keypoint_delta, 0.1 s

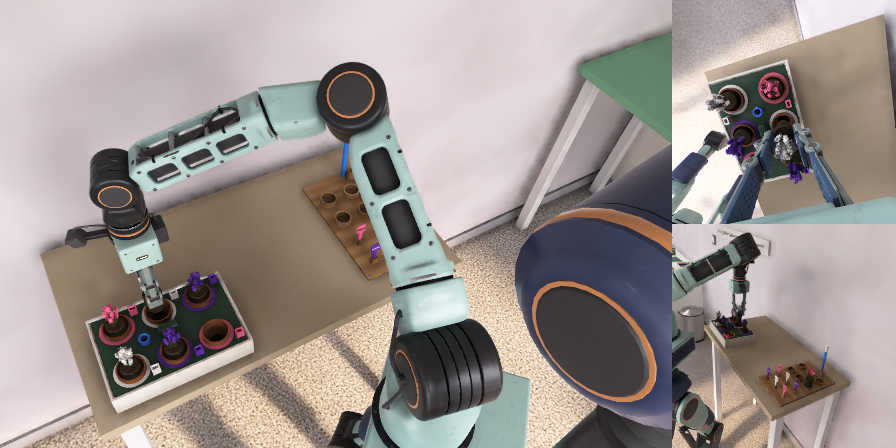R -269 883 561, 0 100 0, -49 0 87, 33. Base. Camera 1018, 6 77 64, 100 -7 0

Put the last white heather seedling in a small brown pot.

R501504501498500504501500495 B500500500
